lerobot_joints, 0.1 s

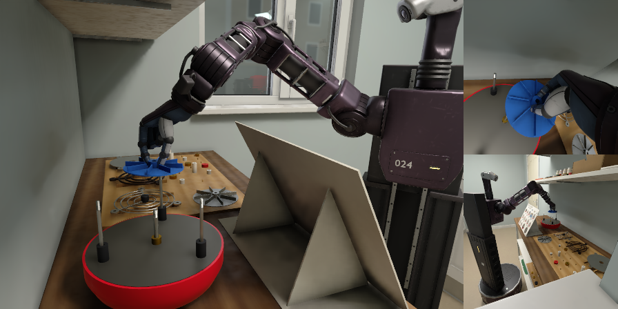R joints -31 135 15 89 90 -68 112, 522 -441 219, 20 3 -98, 13 -99 -1, 7, tips 13 26 105, 14 53 106, 6 38 52, -8 35 48, -18 35 43. Torso joints 633. Base. Camera 924 -52 375, -84 -47 -25, -49 87 2
{"j1.pos": -31.3, "j2.pos": 135.3, "j3.pos": 15.1, "j4.pos": 88.9, "j5.pos": 89.6, "j6.pos": -67.7, "j7.pos": 112.2, "grip.pos": 9, "thumb_x.pos": 13.4, "thumb_y.pos": 25.6, "thumb_z.pos": 105.1, "index_x.pos": 13.9, "index_y.pos": 53.1, "index_z.pos": 105.6, "middle_x.pos": 5.5, "middle_y.pos": 38.0, "middle_z.pos": 52.4, "ring_x.pos": -8.3, "ring_y.pos": 35.3, "ring_z.pos": 47.7, "little_x.pos": -18.4, "little_y.pos": 35.1, "little_z.pos": 43.1, "t1.pos": 633.5, "forward.pos": 0.0, "left.pos": 0.0, "turn_left.pos": 0.0}

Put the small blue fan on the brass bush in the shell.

{"j1.pos": -38.5, "j2.pos": 139.6, "j3.pos": 18.9, "j4.pos": 83.4, "j5.pos": 91.5, "j6.pos": -67.5, "j7.pos": 114.9, "grip.pos": 0, "thumb_x.pos": 15.0, "thumb_y.pos": 42.4, "thumb_z.pos": 99.9, "index_x.pos": 15.8, "index_y.pos": 37.5, "index_z.pos": 99.9, "middle_x.pos": 5.5, "middle_y.pos": 38.1, "middle_z.pos": 52.3, "ring_x.pos": -8.4, "ring_y.pos": 34.6, "ring_z.pos": 48.4, "little_x.pos": -18.2, "little_y.pos": 35.1, "little_z.pos": 43.0, "t1.pos": 633.7, "forward.pos": 0.0, "left.pos": -0.1, "turn_left.pos": 0.0}
